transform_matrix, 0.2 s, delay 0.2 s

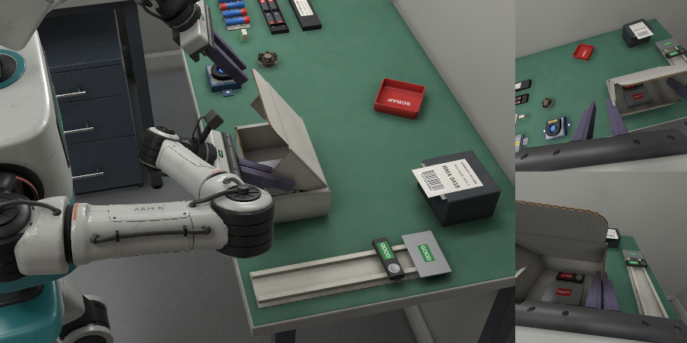R 515 -35 101, 86 -11 -50, -13 -99 -1, 2. L 502 207 186, 56 -7 -82, -20 -98 -5, 26. Base. Camera 179 -897 1061, 22 67 -71, 95 -31 0
right matrix: 0.494 -0.132 0.860 0.515 -0.078 -0.991 -0.107 -0.035 0.866 -0.014 -0.500 0.101; gripper: 0.002
left matrix: 0.800 -0.204 0.564 0.502 -0.199 -0.977 -0.072 0.207 0.566 -0.055 -0.823 0.186; gripper: 0.026
base: 0.000 0.000 0.000

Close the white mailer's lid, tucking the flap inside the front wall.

right matrix: 0.495 -0.131 0.859 0.515 -0.082 -0.991 -0.103 -0.035 0.865 -0.019 -0.501 0.100; gripper: 0.000
left matrix: 0.663 -0.560 0.497 0.521 -0.602 -0.793 -0.091 0.203 0.445 -0.239 -0.863 0.212; gripper: 0.070
